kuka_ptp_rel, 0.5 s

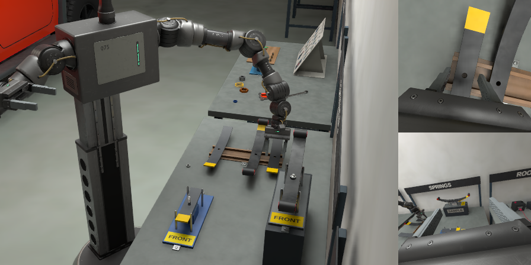R joints 10 59 54 125 -72 21 -93, 435 -428 574, 75 66 -7, 66 -75 6, 110. L joints 73 63 -123 72 -25 18 -124, 478 543 35, 21 -27 -94, -78 -62 0, 63. Torso joints 922. Camera 1709 -862 1169, -69 54 -49, 62 78 0

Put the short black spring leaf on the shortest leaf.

R: PTP_REL {A1 0.07, A2 0.04, A3 -0.18, A4 0.01, A5 0.08, A6 -0.08, A7 0.04}
L: PTP_REL {A1 -0.52, A2 -0.29, A3 0.04, A4 -0.47, A5 0.42, A6 0.16, A7 0.06}
